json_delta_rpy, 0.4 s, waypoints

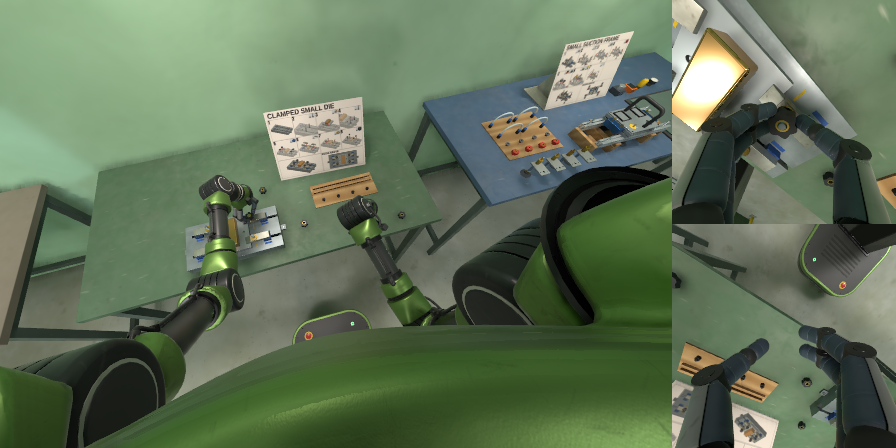R 417 -193 173, 0 0 -100, -64 76 0, 32, tips 0 -25 145, 12 24 146, -12 24 146. L 622 211 92, -10 10 -99, 68 -72 -14, 22, tips 0 21 145, 12 -16 146, -12 -20 147. Base. Camera 93 -15 957, 42 -11 -90, -25 -97 0

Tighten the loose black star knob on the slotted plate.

{"right": {"position": {"x": -0.2, "y": -0.8, "z": -0.2}, "rotation": {"roll": 0.0, "pitch": 0.0, "yaw": 0.3}, "thumb": {"thumb_x": 0.0, "thumb_y": 0.5, "thumb_z": 0.0}, "index": {"index_x": 0.0, "index_y": 0.5, "index_z": 0.1}, "middle": {"middle_x": 0.0, "middle_y": 0.3, "middle_z": 0.1}}, "left": {"position": {"x": -0.9, "y": -1.5, "z": -0.1}, "rotation": {"roll": 0.1, "pitch": 0.1, "yaw": -29.5}, "grip": 0.03, "thumb": {"thumb_x": 0.0, "thumb_y": -24.3, "thumb_z": -10.6}, "index": {"index_x": 0.0, "index_y": 17.3, "index_z": -7.3}, "middle": {"middle_x": 0.0, "middle_y": 21.3, "middle_z": -8.2}}, "base": {"forward": -0.3, "left": -0.2, "turn_left": 0.0}}
